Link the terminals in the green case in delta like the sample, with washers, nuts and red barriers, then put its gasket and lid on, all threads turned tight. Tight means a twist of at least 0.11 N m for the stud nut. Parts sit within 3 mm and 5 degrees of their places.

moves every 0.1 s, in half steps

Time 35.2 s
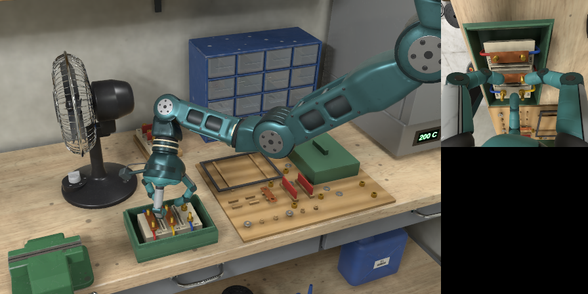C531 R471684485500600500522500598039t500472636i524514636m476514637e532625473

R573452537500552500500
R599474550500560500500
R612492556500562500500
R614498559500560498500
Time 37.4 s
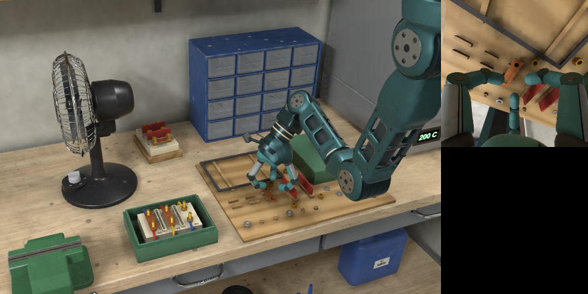C531 R538694520500600500593500538039t500472636i524514636m476514637e579648466

R498512500
R498516500
R498516500500502502500
R498516500
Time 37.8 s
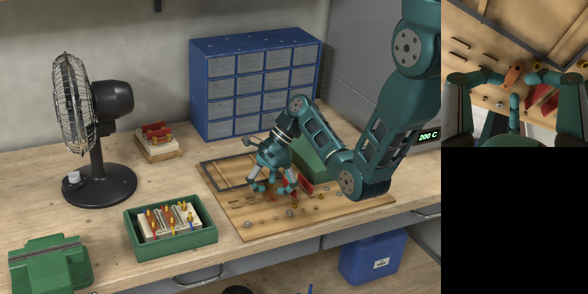C531 R537697520500600499593500537039t500472636i524514636m476514637e579648466

R500518500
R500518500
R500518498
R500512500
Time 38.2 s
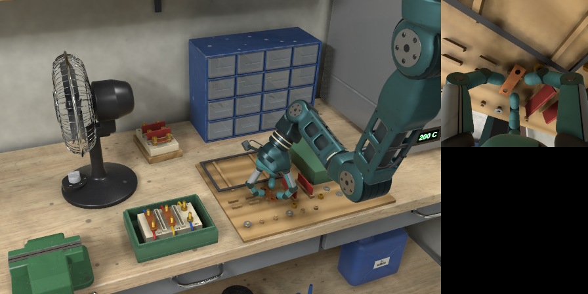C531 R537701520500600500593500537039t500472636i524514636m476514637e579648465

hold
R500500500
Rt500504500i498499500m503498500
Rt500506500i496498500m505497500
Ri496498500
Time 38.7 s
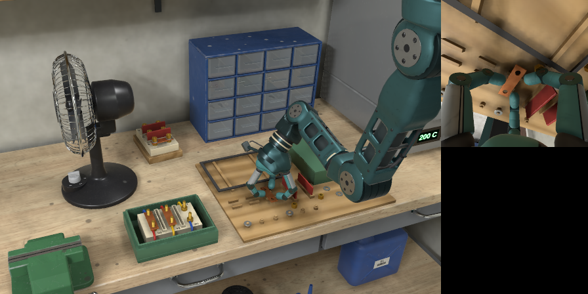C531 R537701520500600500593500537033t500476636i523513636m478512637e579648465

Rt500503500i496498500m505497499
Rt500502500i496498500m505497499
Rt500502500i496498500m504497500
Rt500498500i496497500m499500500
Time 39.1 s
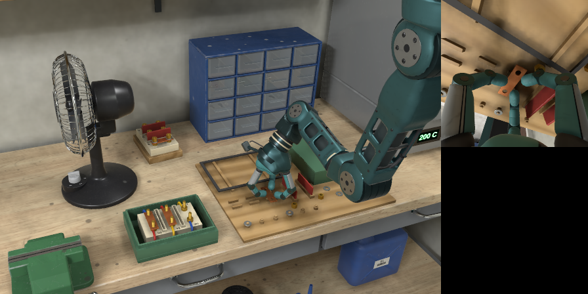C531 R537701520500600500593500537026t500478637i519511637m483510637e579648465

Ri495497500
Ri495497500
Ri495497500
Rt500501500i499499499m501500500
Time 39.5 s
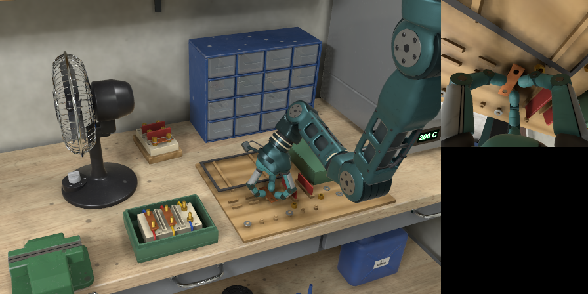C531 R537701520500600500593500537024t500476637i514508637m482511637e579648465

Rt500504498i498499497m504498498
R500500500i498498497
R500496500t500505498i497498498
R500490500
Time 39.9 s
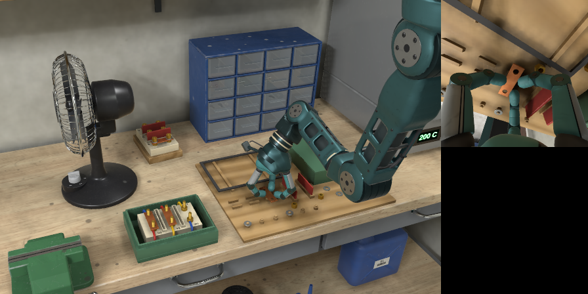C531 R537701520500600500593500537022t500476637i513508636m484509636e579648465

R500482500
R500480500
R500480502
R500484500
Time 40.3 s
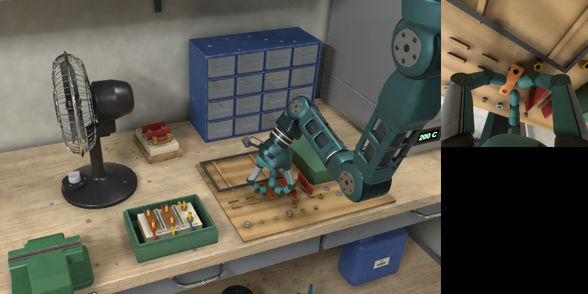C531 R537697520500600500593500537022t500476637i513508636m484509636e579648466

hold
hold
hold
Ri498498499m501499500
Rt500505497i498497499m501499500
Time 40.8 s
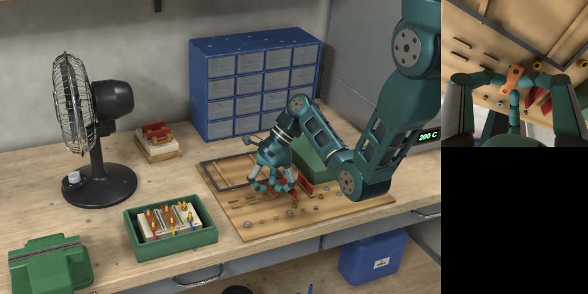C531 R537696520500600500593500537022t500476637i513508636m484509636e579648466

Ri498497499m501499500
Ri498497499
Ri499497498m500499499
R500496500i499497498m500499499
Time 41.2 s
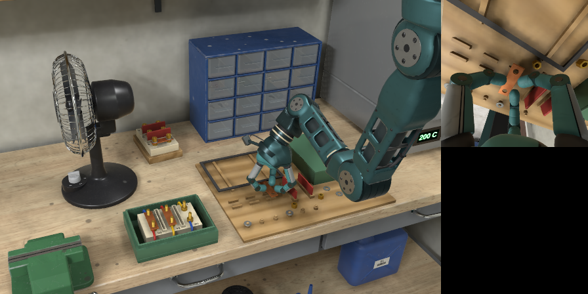C531 R537696520500600500593500537022t500476637i513508637m484509636e579648466

R498486500i499497498m500499499
R496470499i499497499m500499500
R487444494i499497499m500499500
R472426485500502500500i499497499m500499500
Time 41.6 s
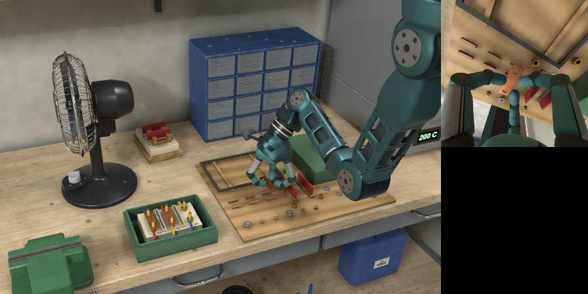C531 R536690519500600500593500537022t500476637i513508636m484509636e578648467

R445430468i499497499m500498500
R419450451500502498500i499497499m500498500
R401474442500502498500i499497499m500498500
R395490439500504500500i499497499m500498500
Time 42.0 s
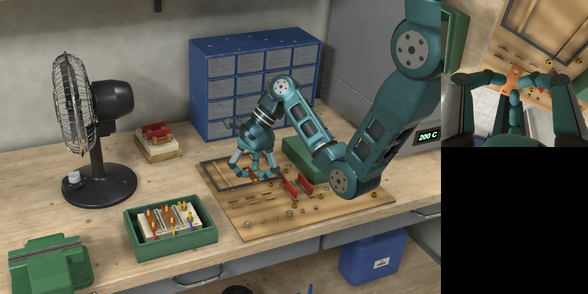C531 R521679511501600500594499535022t500476637i513508637m484509636e572647467

R395498437i499497499m500498500
R397500439500502502500i499497499m500498500
R403500442500502502500i499497499m500498499
R408502445500502502500i499497499m500498499
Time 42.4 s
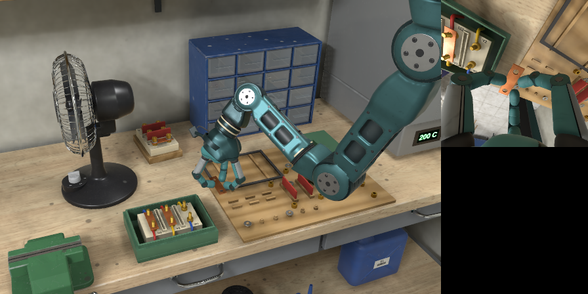C531 R500679498501600500594499534022t500476637i513508637m484509637e564645465

R421506454500502502500i499497499m500498499
R436510462500502502500i499497499m500498500
R452514473500502502500i499497499m500498500
R467518480i499497499m500498500
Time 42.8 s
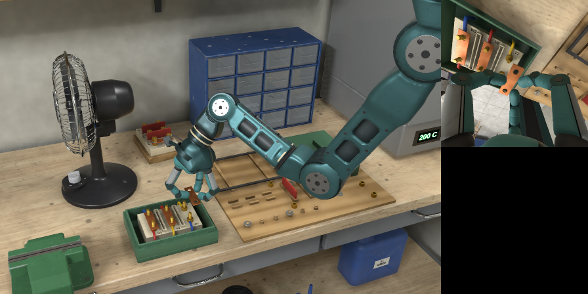C531 R486681490501600500595499532022t500476637i513508637m484509637e557643463

R484520489i499497499m500498499
R494520497i499497499m500498499
R500516500i499497498m500498499
R500510500i499497498m500498499
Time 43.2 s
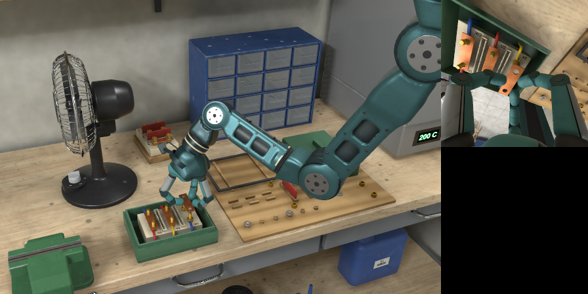C531 R484685489500600500595500532022t500476637i513508637m484509636e556643463

Ri499497498m500498499
Ri499497499m500498499
Ri499497499m500498500
Ri499497499m500498500
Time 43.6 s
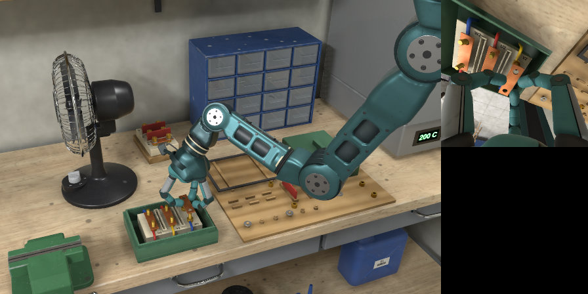C531 R484686488500600500595500532022t500476637i513508637m484509636e556643462

Ri499497499m500498500
Ri499497499m500498499
Ri499497499m500498499
Ri499497499m500498499
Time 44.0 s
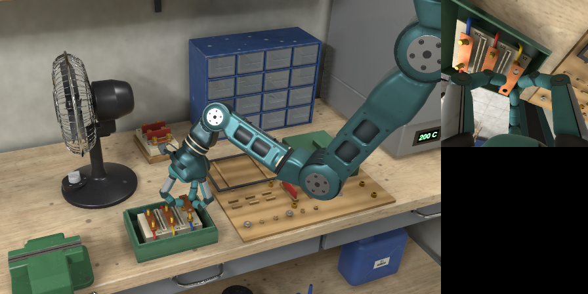C531 R484685489500600500595500532022t500476637i513508637m484509636e556643462

Ri499497499m500498500
Ri499497499m500498500
R500500500i499497499m500498500
R500504500i499497499m500498499
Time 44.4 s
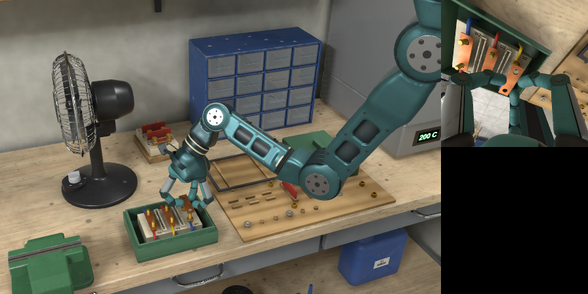C531 R484685489500600500595500532022t500476637i513508637m484509637e556643462

R500510500500502500500i499497499m500498499
R500512500i499497499m500498499
R500510500i499497498m500498499
R500510500i499497498m500498499
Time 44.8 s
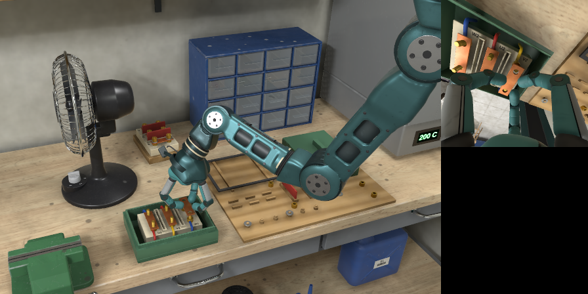C531 R484687489500600500595500531022t500476637i513508637m484509636e557644462

R500510500i499497499m500498500
Ri499497499m500498500
Ri499497499m500498500
Ri499497499m500498499
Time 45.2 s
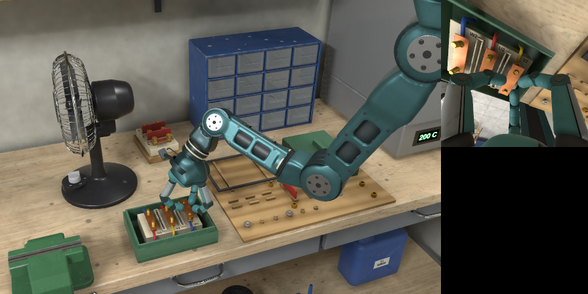C531 R484689489500600500595500531022t500476637i513508637m484509637e557644462

Ri499497499m500498499
Ri499497499m500498499
R502506498i499497499m500498500
R502512500i499497499m500498500
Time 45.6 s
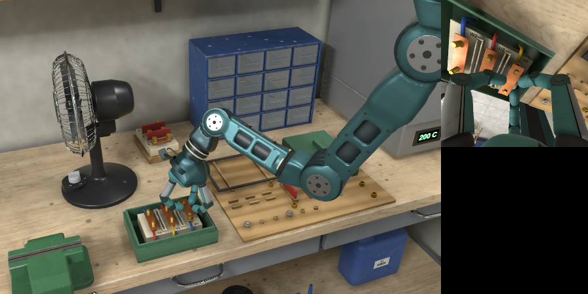C531 R484689489500600500595500531022t500476637i513508637m484509636e557644462

R500514500i499497498m500498499
R500512500i499497499m500498499
Ri499497499m500498499
Ri499497499m500498500
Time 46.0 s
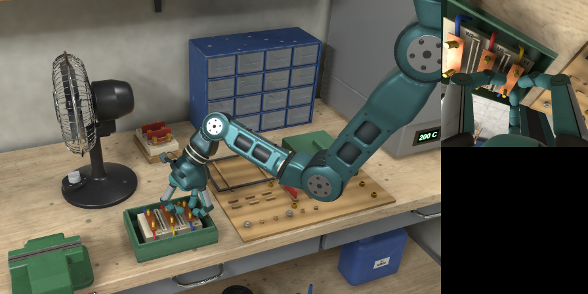C531 R484692489500600500595500531022t500476637i513508637m484509636e557644462

Ri499497499m500498500
R500500500i499497498m500498499
Rt500504498i499498499m500498500
Rt500501499i500499500m500499500
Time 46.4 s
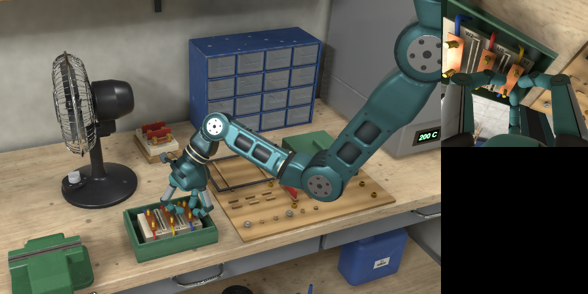C531 R484692488500600500595500531022t500476637i513508637m484509636e557644462

Rt500499500i501500500m499500500
Rt500498500i501501500m499501500
Rt500497500i502501500m498501500
Rt500494500i509505500m493504500
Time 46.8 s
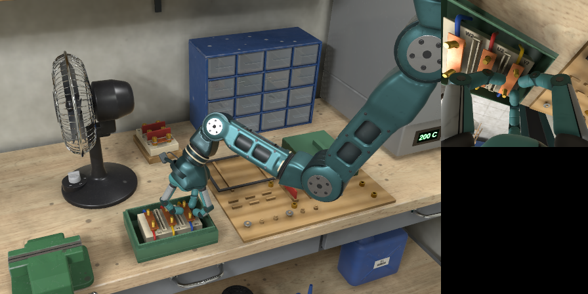C531 R484692489500600500595500531025t500474637i514508637m483510636e557644462

Rt500496500i510506500m493504500
Rt500499499
hold
Rt500502500
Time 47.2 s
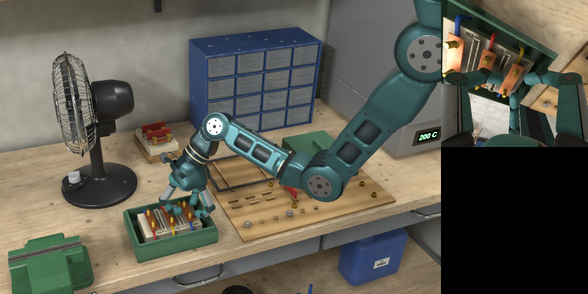C531 R484692489500600500595500531039t500471636i524514637m476514637e557644462

Rt500501500
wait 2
R500488500
R502472500t500503500i497498500m503499500
R518450501500498500500t500502500i497498499m502499499
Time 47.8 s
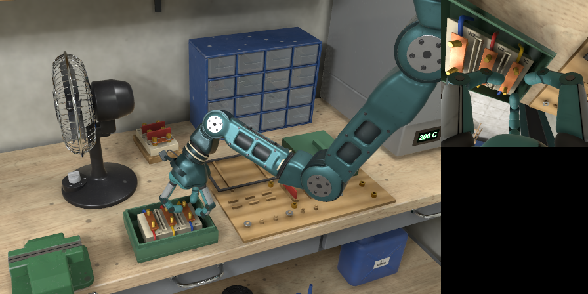C531 R484689489500600500595500531038t500473636i524514637m477514637e557644462

R541438499t500503499i496498498m504498498
R575450499500498500500t500499500i499500500m501500500
R602474500500498500500t500501499i497498499m503499499
R618496500500496498500t500501501i500500501m500500501
